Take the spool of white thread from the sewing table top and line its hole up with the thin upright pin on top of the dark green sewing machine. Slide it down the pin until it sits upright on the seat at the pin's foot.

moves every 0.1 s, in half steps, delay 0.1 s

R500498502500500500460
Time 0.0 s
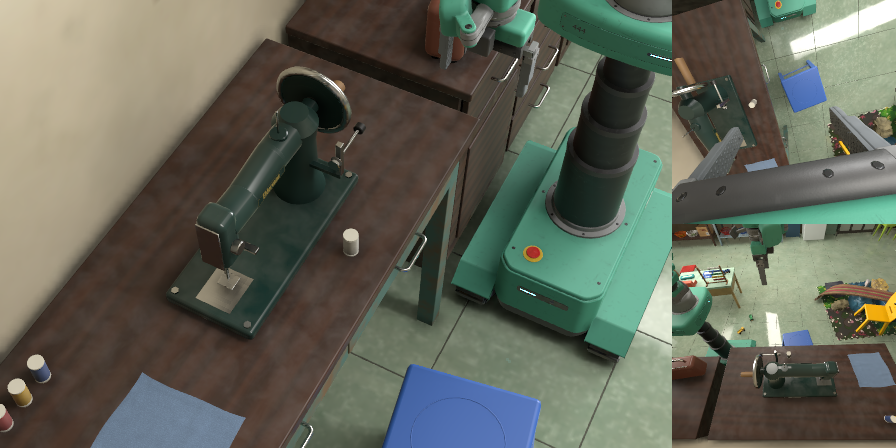C554 R553779513501600501588500453110e591709560

R496508502498504504460
R486524503499508508460
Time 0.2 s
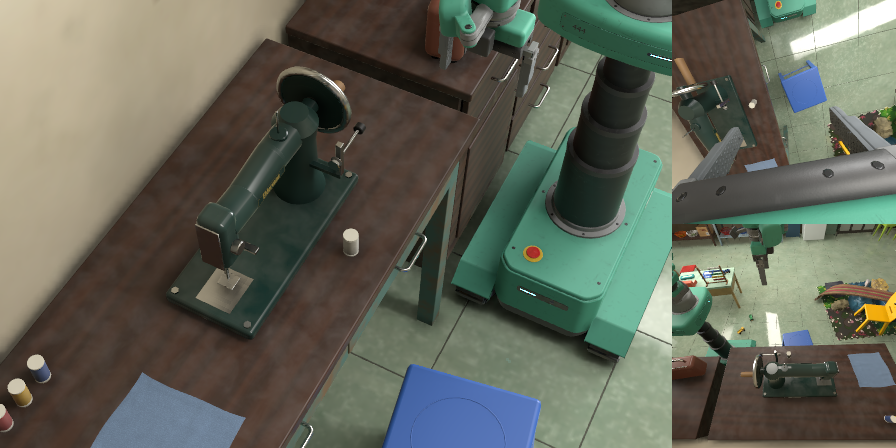C554 R553780513501600501588500453110e591709560

R478546504497516512460
R470568504495522516487
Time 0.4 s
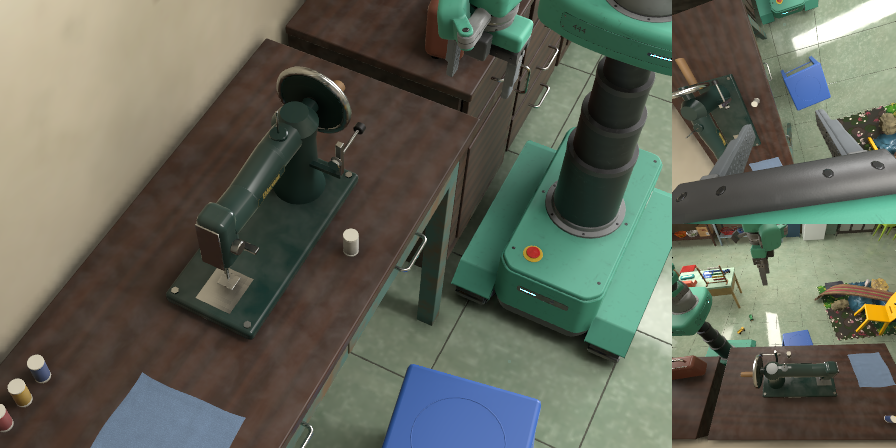C554 R552782513498600500587502451077e591709560

R471584508495526520500
R469592508494528525500
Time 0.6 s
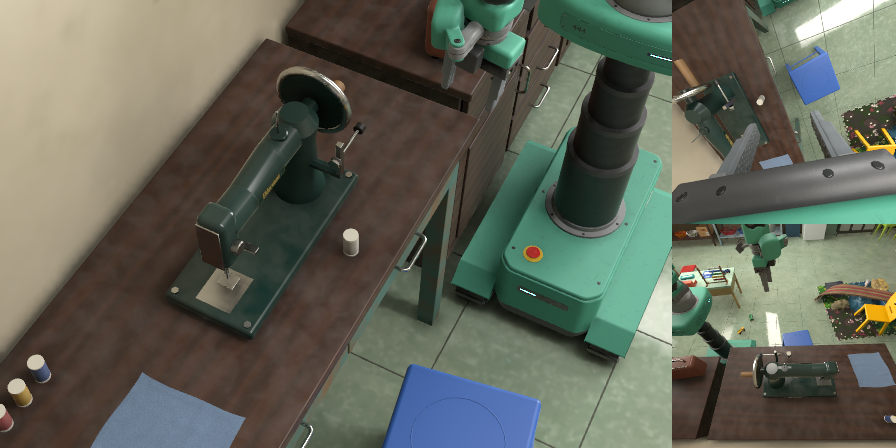C554 R548791514491600499581507442064e592710560

R469596508490528527500
R471598508488528527500
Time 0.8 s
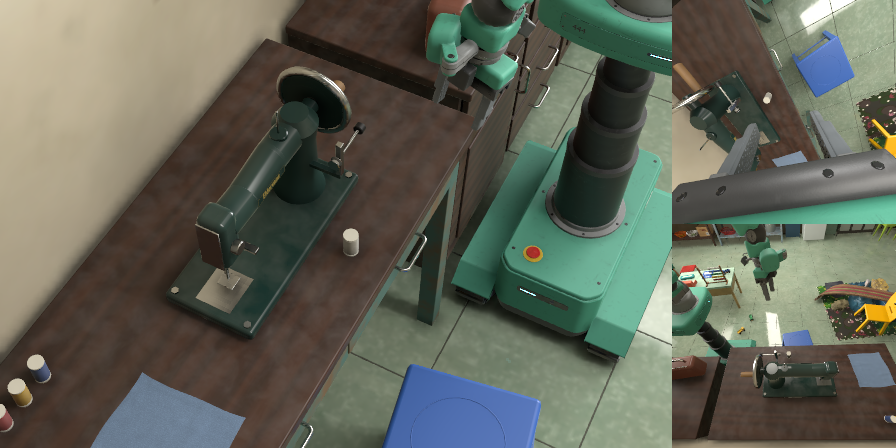C554 R545801514482598498574513434064e593713559

R471598508486530525500
R472598508486530525500
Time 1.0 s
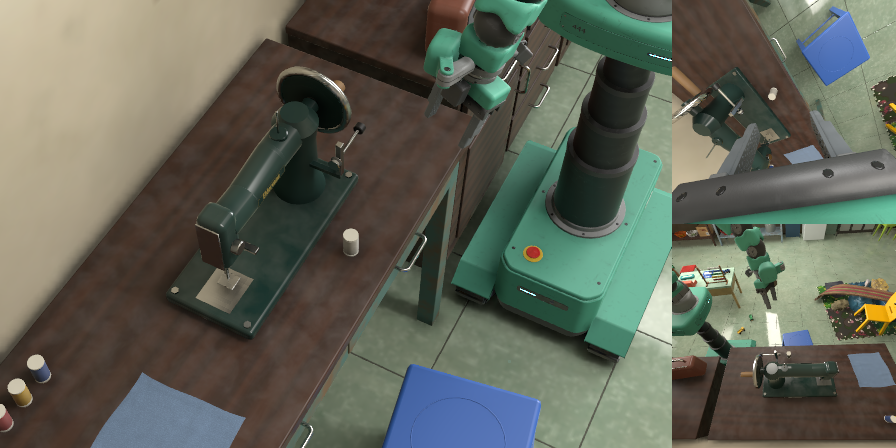C554 R542812515473596497566516426064e596717557

R471596508484528525500
R470596506482528525500
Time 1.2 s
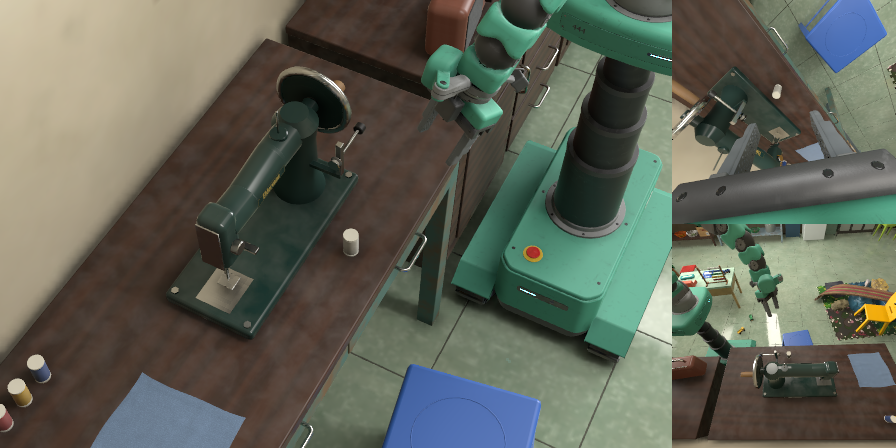C554 R539820516467594496558517421064e597723554

R469596508482526525500
R468596506482526525500
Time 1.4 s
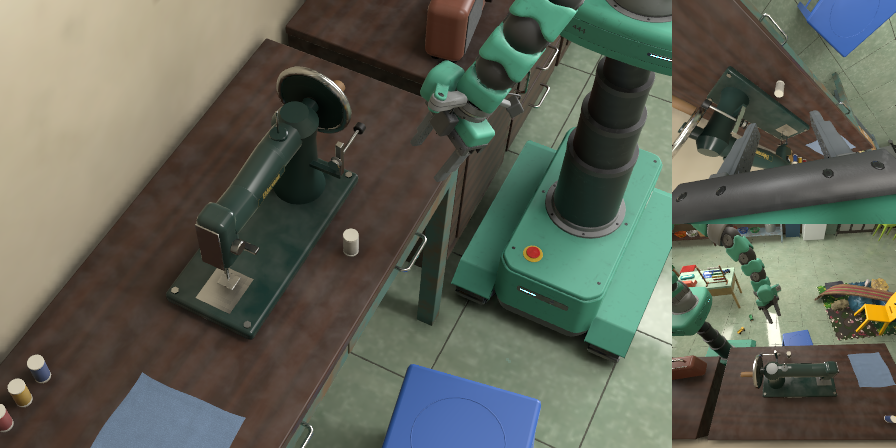C554 R535833517456590494546517413064e600731550

R466596506480526524500
R462594505478524524500
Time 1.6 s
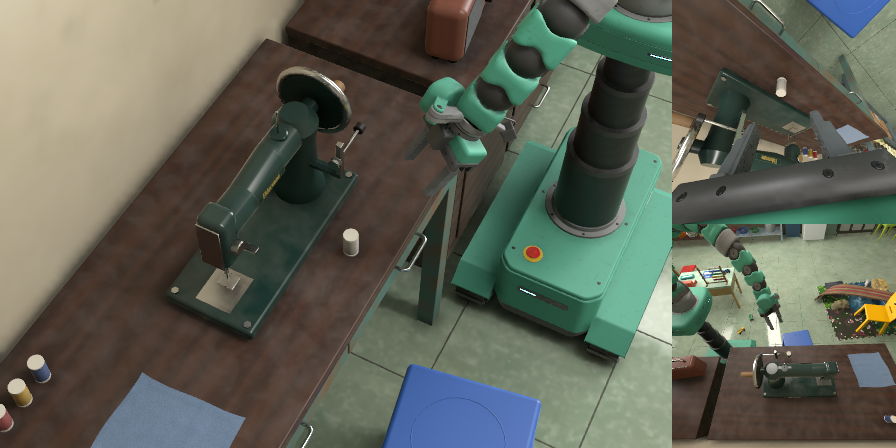C554 R532843517448585493536515408064e602741545

R466576502481520519500
R474558500485514515500e509584487
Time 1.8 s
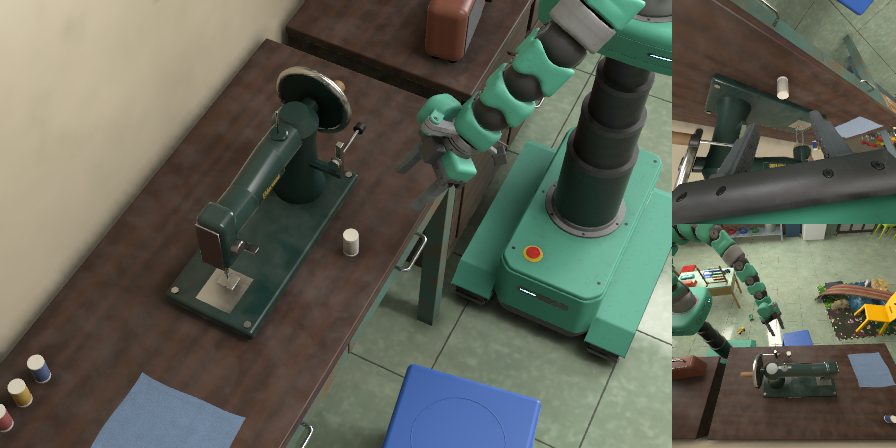C554 R527852517440580492527510404064e605753541

R480544501487510511500
R478534498489510509500
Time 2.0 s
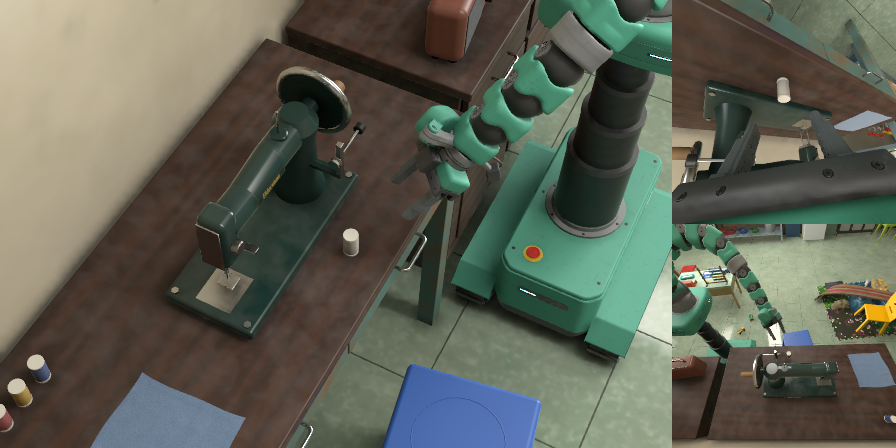C554 R526859518436576491523507403064e606762540

R474532502491510509500
R478540500491506509500
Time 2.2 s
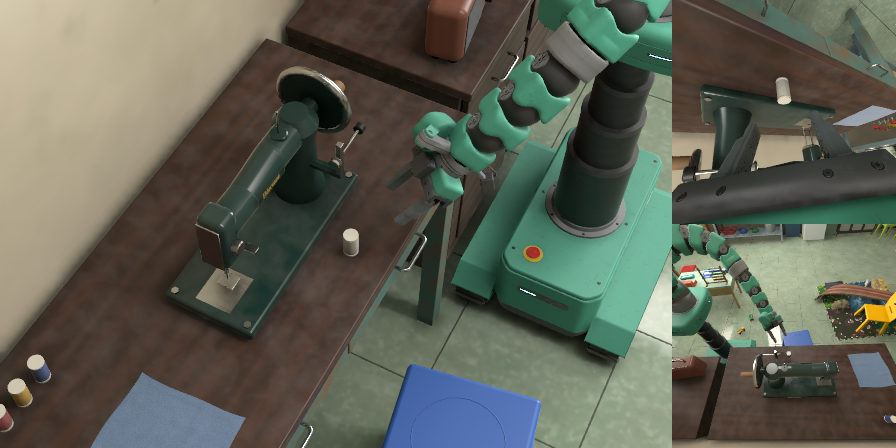C554 R522862518433574491518504402064e606768540

R472544498492504507500
R470546498494504504500
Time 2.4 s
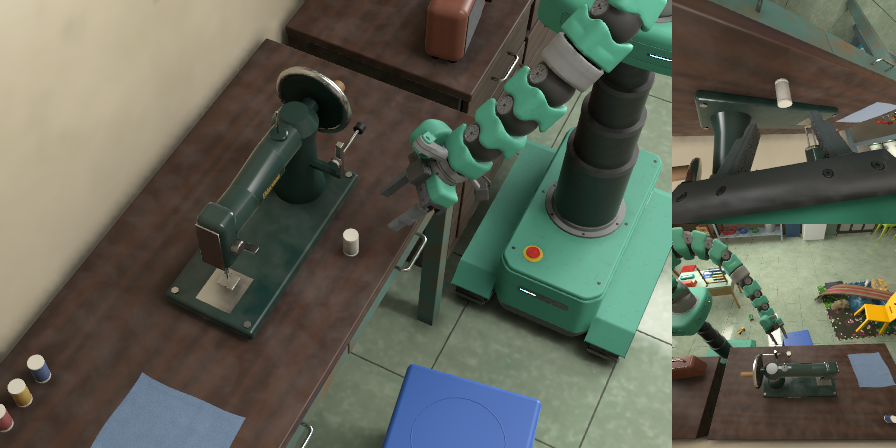C554 R520866517431572490516502401064e605774541

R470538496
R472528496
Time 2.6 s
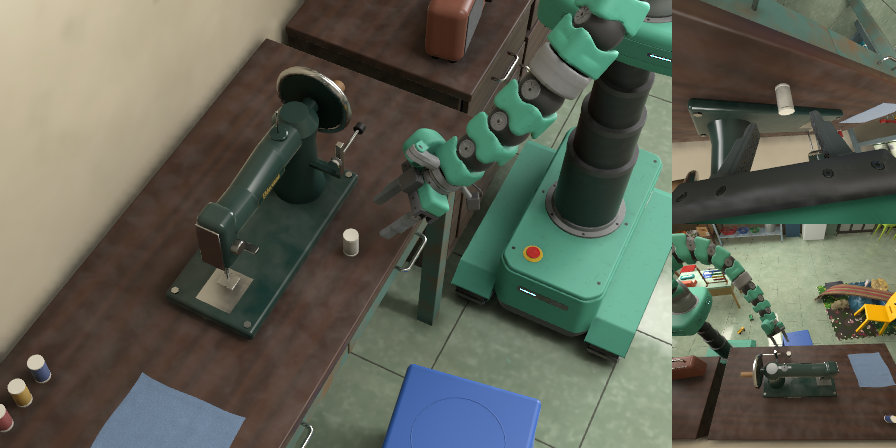C554 R517872517430571490515500401064e600778541

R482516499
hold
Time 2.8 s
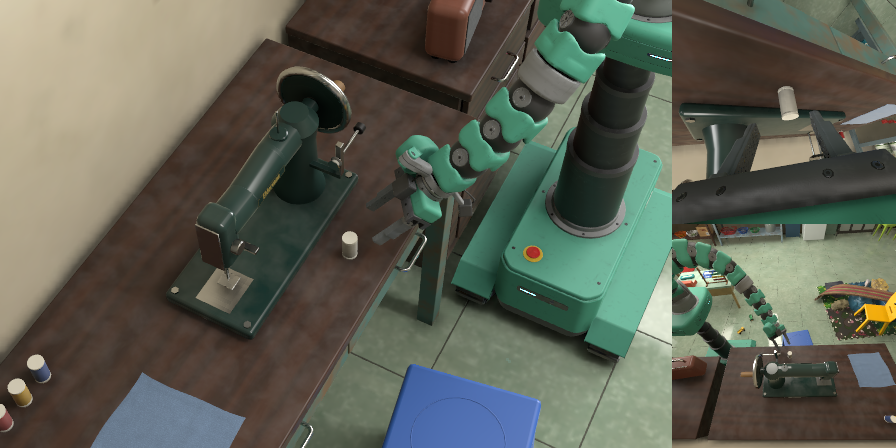C554 R514875517430571490514500401064e595781542

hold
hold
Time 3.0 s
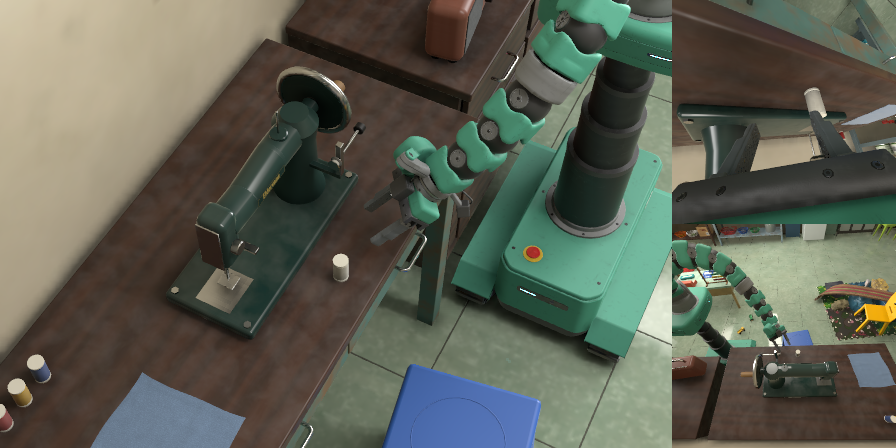C554 R514875517430571490515500401064e594782543

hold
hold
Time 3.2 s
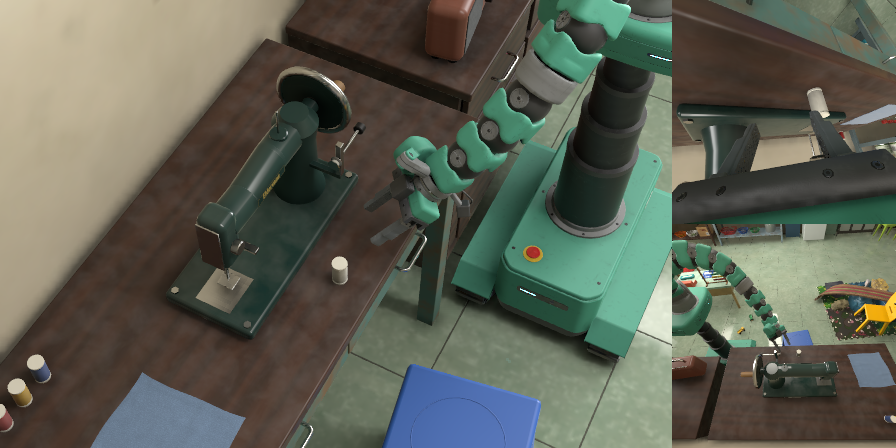C554 R514875516430571490515500401064e594782543

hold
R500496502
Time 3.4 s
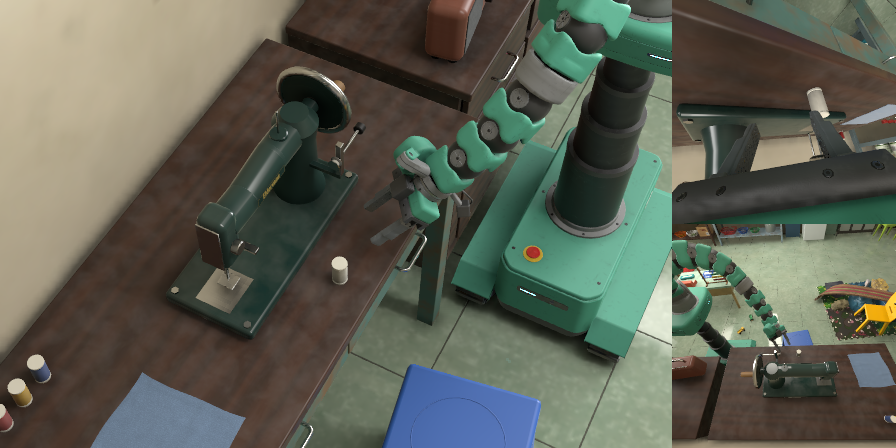C554 R514875516430570490515500401064e594782543

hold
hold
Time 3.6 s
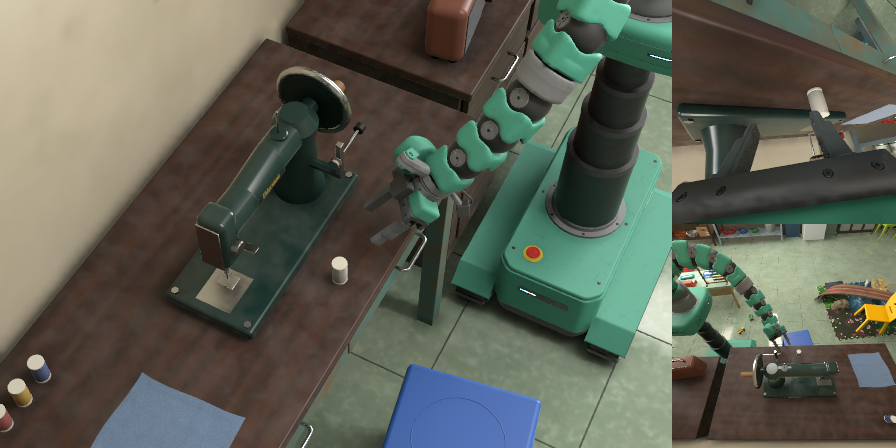C554 R514875517430571490515500401064e594782543

R502496500
hold
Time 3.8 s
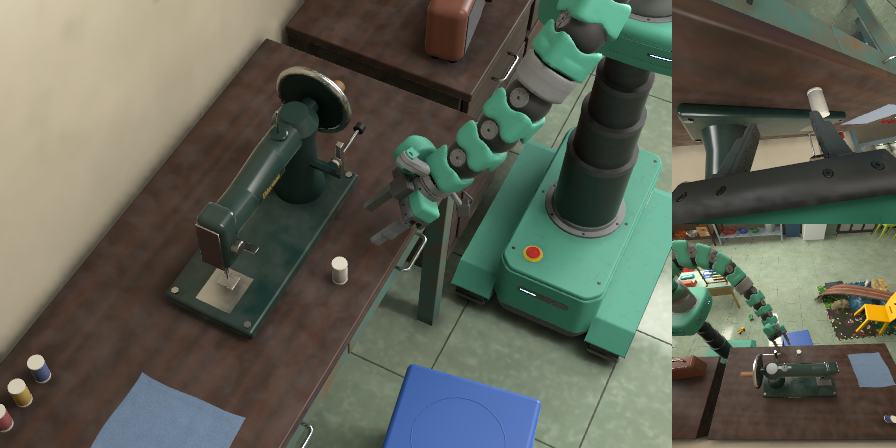C554 R514875517430571490515500401064e594782543

R497498492500498500500e490498495
R486502477500492500500e472500496
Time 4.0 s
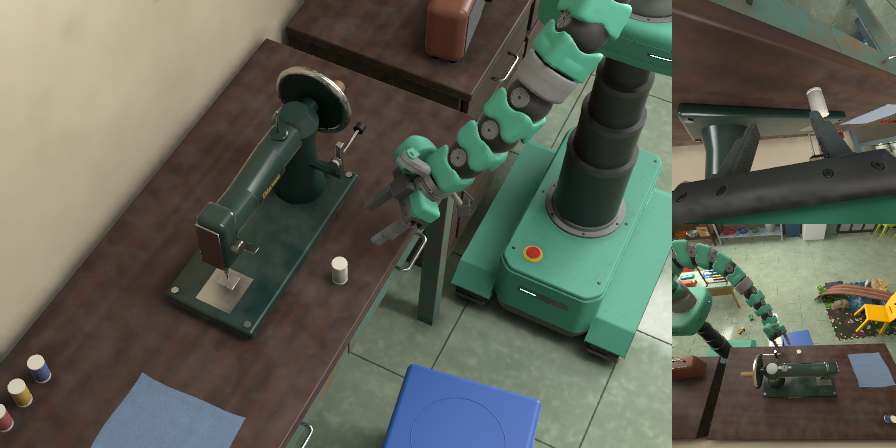C554 R514875516430570490515500401064e594781543

R475508460500484500500e454506501
R464516450500480500500e436518507
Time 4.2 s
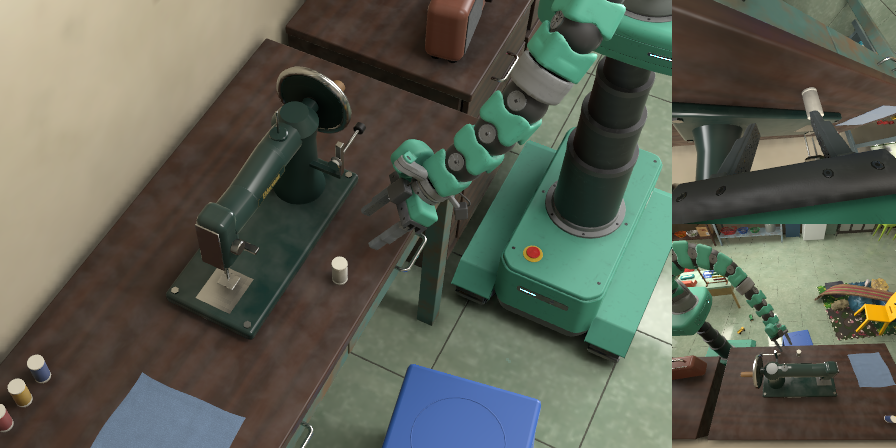C554 R512875513430570487518500402064e591781542

R458524445500478500500e426528509
R450530447498476500500
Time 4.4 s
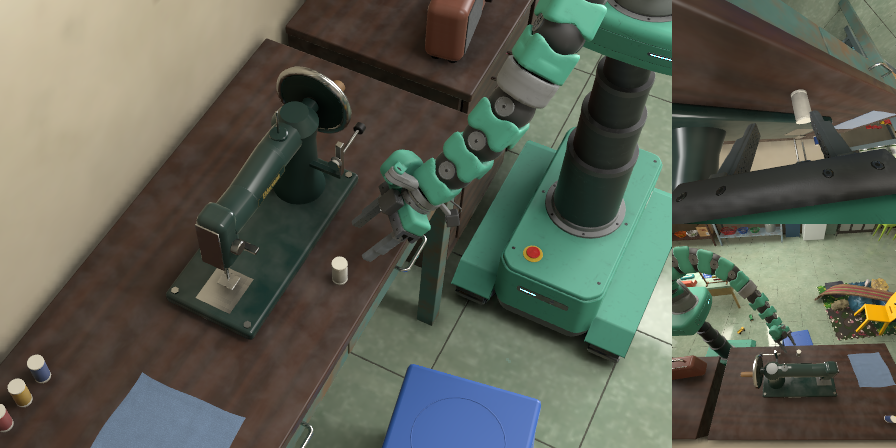C554 R508878507432571482526501403064e585783542

R453534459498482500500
R458526471498490502500
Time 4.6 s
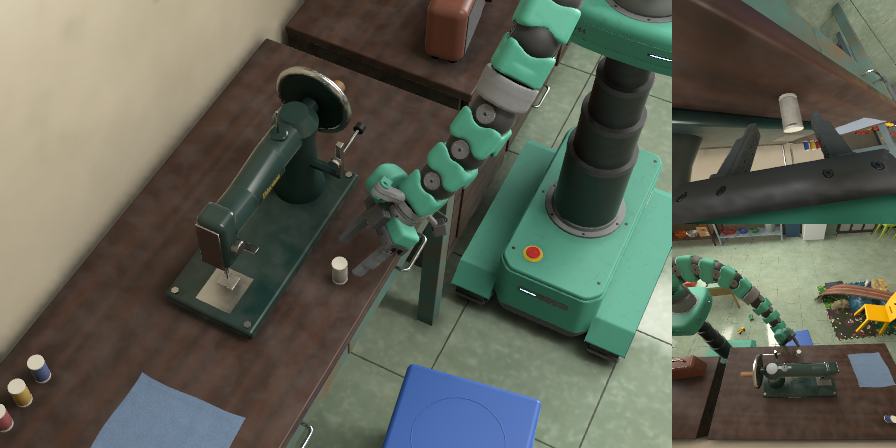C554 R503882502434571477533500406064e576786544

R469524482
R475514492
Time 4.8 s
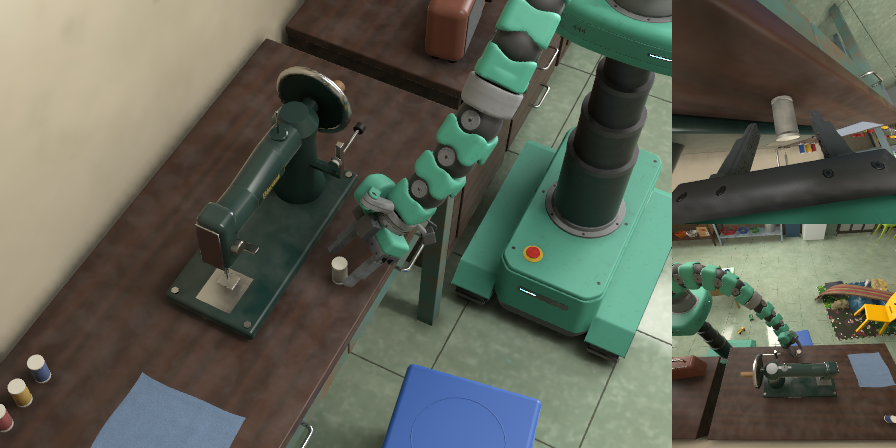C554 R499885499434571475536501407064e570791545

R490510497
R494502500
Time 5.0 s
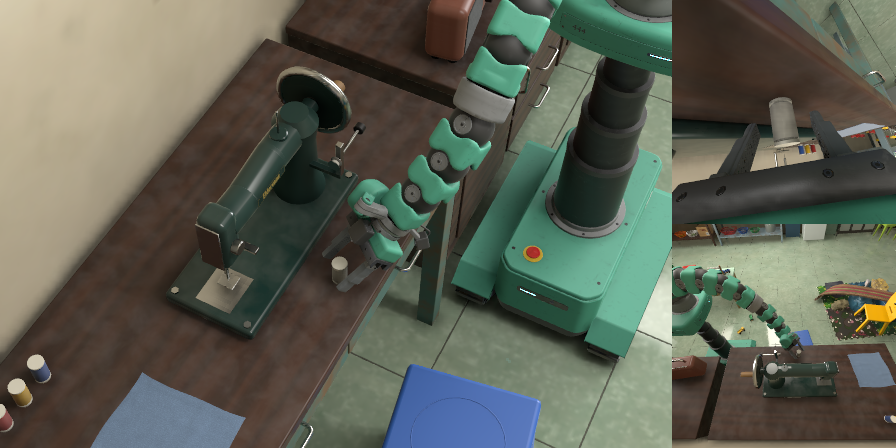C554 R497887499434571475536501407064e567794545

hold
R500496500
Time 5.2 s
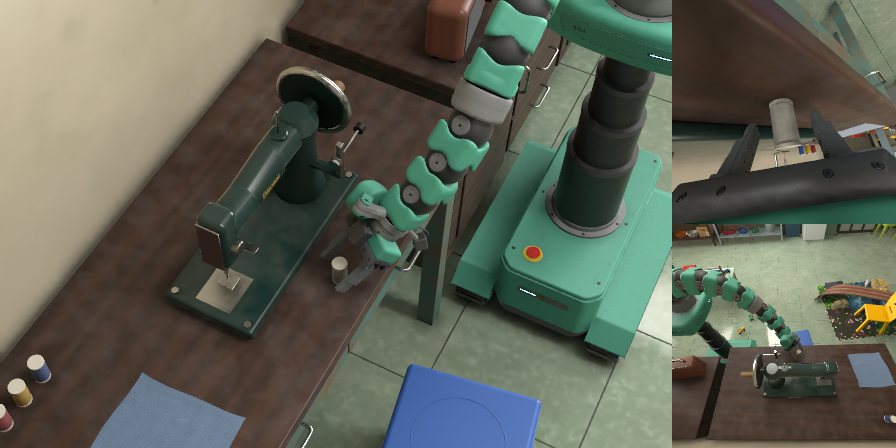C554 R497887498434571475536501407064e566795546

hold
R500496500500500500460
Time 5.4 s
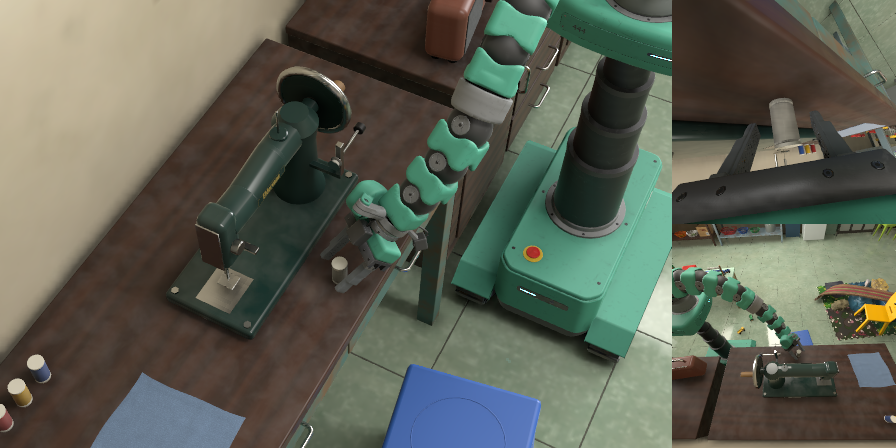C554 R497887498434571475536500407064e566795546

R500496502500500500460
R500498500500500500460
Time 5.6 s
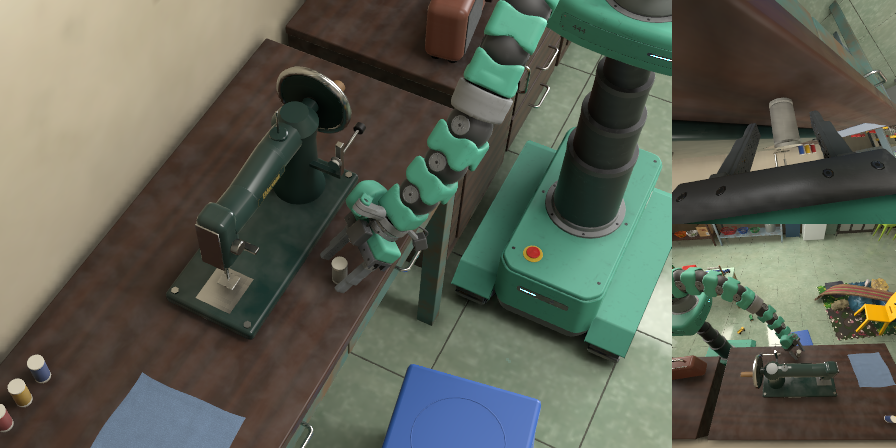C554 R496887498434571475536500407064e566795546

R500498500500500500469
hold
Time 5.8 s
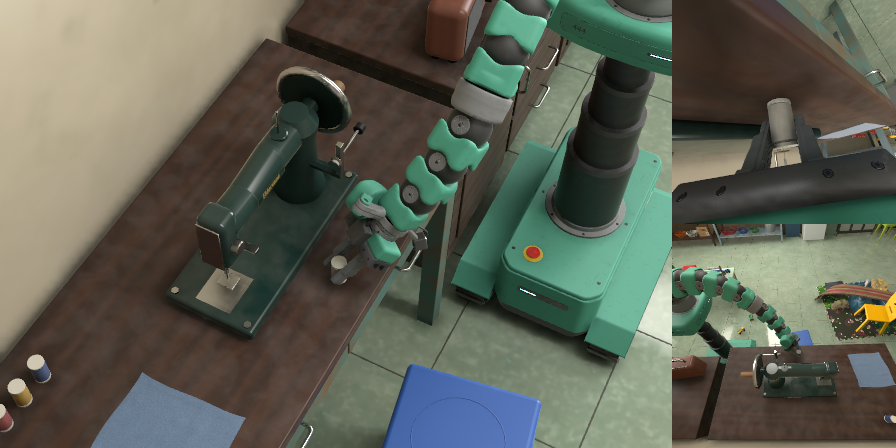C554 R496887498434571475536500407027e566795546

hold
hold
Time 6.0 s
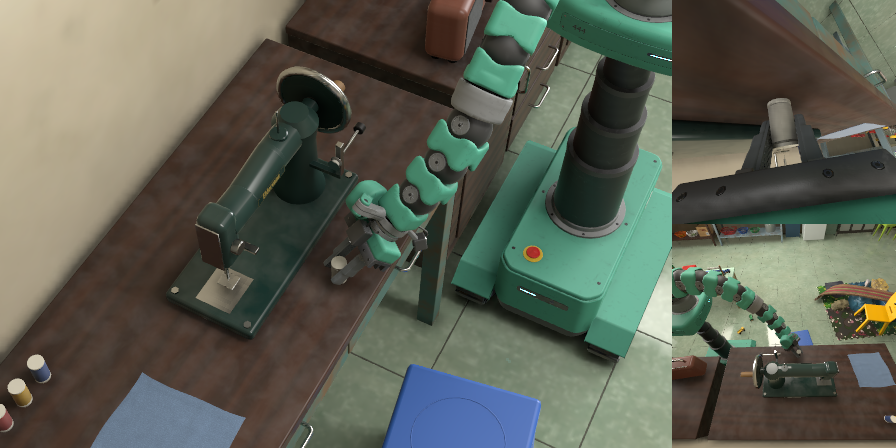C554 R496887498434571475536501407027e566795546

R500498502498500500490
R500490502
